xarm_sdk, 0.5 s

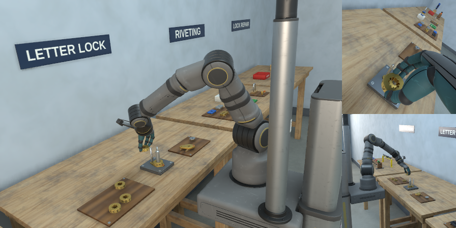R 470 74 128, 31 2 -95, 10 -100 1, 33, tips 12 16 104, 20 61 105, 5 62 105. Base. Camera -214 835 595, 55 -77 -32, -83 -56 -7
arm.set_servo_cartesian([469.9, 74.5, 127.8, 179.2, -17.8, 5.8])
arm.set_gripper_position(352)
arm.move_thumb(12.2, 15.6, 104.3)
arm.move_index(19.8, 61.3, 105.5)
arm.move_middle(5.1, 61.8, 104.9)
base.move(0.0, 0.0, 0.0)

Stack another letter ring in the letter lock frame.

arm.set_servo_cartesian([460.5, 15.3, 121.0, 178.6, -17.7, -17.5])
arm.set_gripper_position(197)
arm.move_thumb(14.2, 29.1, 101.5)
arm.move_index(18.8, 53.4, 103.8)
arm.move_middle(5.0, 56.0, 103.2)
base.move(0.1, -0.1, 0.0)
